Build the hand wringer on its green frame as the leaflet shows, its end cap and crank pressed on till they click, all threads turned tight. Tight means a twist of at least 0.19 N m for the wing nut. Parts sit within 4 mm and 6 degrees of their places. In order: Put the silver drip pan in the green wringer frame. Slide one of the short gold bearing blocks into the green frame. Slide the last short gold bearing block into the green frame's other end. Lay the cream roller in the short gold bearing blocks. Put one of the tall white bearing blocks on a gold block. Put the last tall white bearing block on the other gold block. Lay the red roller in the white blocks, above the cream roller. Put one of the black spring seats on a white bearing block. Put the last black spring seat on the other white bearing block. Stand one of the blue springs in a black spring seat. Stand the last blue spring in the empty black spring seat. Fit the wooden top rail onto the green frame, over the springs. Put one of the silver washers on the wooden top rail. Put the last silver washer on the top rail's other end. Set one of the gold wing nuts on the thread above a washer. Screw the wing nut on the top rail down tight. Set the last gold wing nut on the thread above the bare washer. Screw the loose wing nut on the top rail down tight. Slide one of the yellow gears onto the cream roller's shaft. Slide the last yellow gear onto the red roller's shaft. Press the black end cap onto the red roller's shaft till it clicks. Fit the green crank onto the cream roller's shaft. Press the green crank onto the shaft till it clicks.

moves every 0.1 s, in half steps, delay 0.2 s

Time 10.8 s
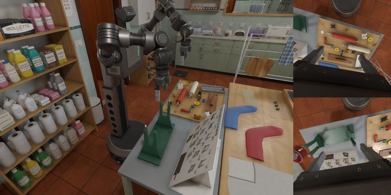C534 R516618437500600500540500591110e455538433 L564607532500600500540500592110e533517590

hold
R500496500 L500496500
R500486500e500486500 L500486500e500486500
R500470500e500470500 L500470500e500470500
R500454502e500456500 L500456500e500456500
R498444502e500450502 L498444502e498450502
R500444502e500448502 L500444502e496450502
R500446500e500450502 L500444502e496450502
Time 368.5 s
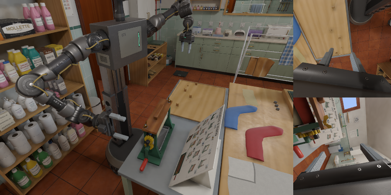C534 R473626378593500463500400500110e369579400 L573597563500600500434500575054e573516623

hold
hold
hold
hold
hold
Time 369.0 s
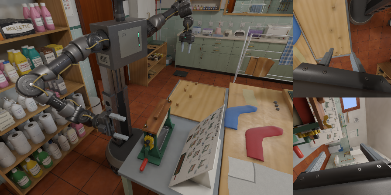C534 R473626378593499463499400500110e369579400 L572597563500600500434500575054e573516623

hold
hold
hold
hold
hold
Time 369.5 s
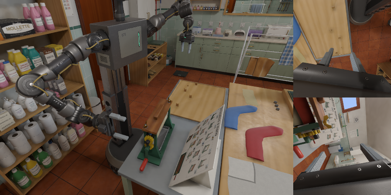C534 R473626378593500463499400500110e369579400 L572597563500600500434500575054e573516623

done
